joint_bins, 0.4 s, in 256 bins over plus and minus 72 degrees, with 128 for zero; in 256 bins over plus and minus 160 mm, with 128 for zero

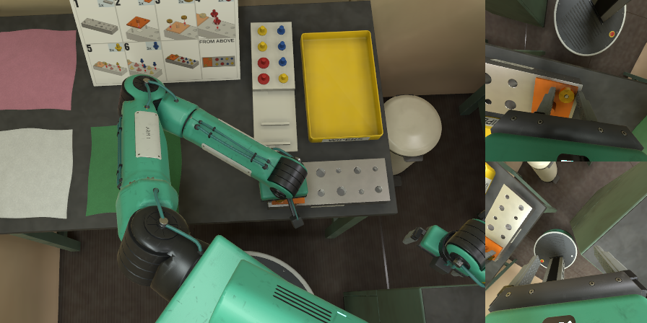R joints 76 56 -78 136 -94 96 -101, 398 -215 1094, 0 0 -100, 0 -100 0, 110. L joints 52 42 -86 131 55 -91 -52, 354 136 916, -1 -1 -100, -66 75 0, 43. Torso joints 757. Base. Camera 88 72 2221, 21 15 -97, 57 -82 0

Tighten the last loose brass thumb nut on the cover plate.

128 128 128 128 128 128 128 255 128 128 128 128 127 127 129 10 128 128 128 128
